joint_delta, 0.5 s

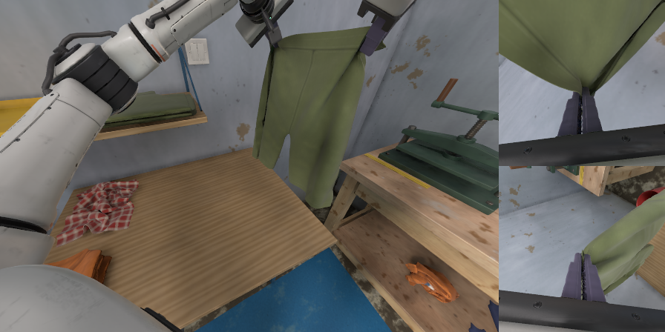R joints 116 9 -67 77 -120 95 -3, 599 0 1376, 81 9 -58, -54 46 -70, 3. L joints 111 31 -78 66 53 -65 -91, 761 244 1380, 93 6 -36, -30 67 -68, 4. Torso joints 400. Base. Head 26 37. Camera 148 38 1383, 72 35 -61, 44 -90 0

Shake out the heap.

R456525505508475464488499 L479467468445495586331502 B500500500
